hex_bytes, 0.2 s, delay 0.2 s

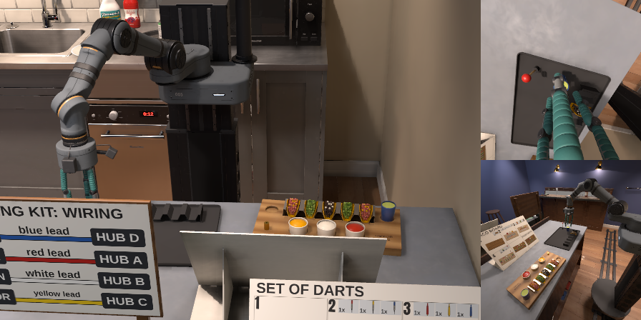R -446 951 1492, 0 100 -6, -82 4 58, 56. Base. Camera 1917, -1 48 88, 100 3 0

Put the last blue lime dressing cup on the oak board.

7FB8018A78008008008FC800800800
